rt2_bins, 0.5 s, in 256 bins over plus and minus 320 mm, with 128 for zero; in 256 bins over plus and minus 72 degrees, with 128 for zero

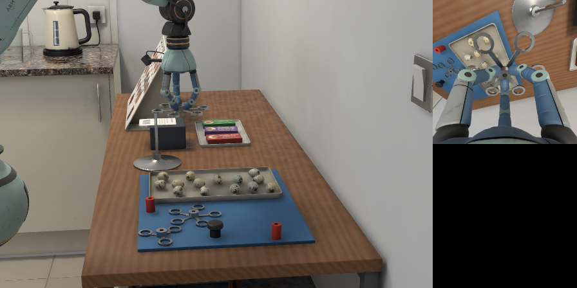R 503 -55 209, 0 -1 -100, 99 17 0, 18, tips 0 -17 145, 14 8 145, -16 9 146. Base. Camera -391 -1524 637, 54 79 -30, 82 -57 -1

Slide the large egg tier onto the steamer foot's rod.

0 129 174 131 129 128 145 250 128 128 128 128 128 128 128 128 128 128 128 128
